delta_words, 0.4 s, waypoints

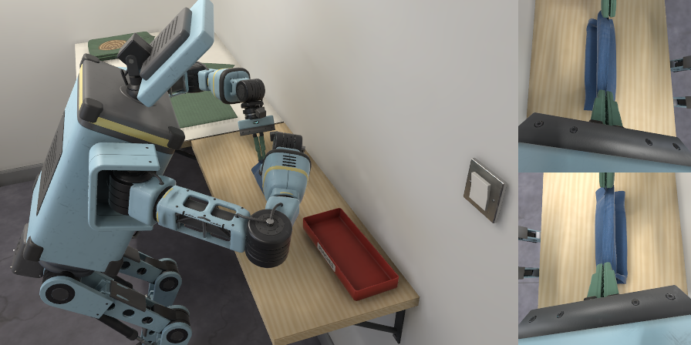R 10 861 1226, -14 88 45, 88 -9 46, 2. L -32 860 1387, 13 88 -46, -99 10 -9, 2. Base. Camera 936, -3 55 83, 100 5 0

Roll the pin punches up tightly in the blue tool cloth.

R right 35 down 10 away 5 cw 15 tipleft 8 open 1 L right 30 down 15 away 10 tipnear 5 ccw 14 tipleft 7 open 2 B500500500
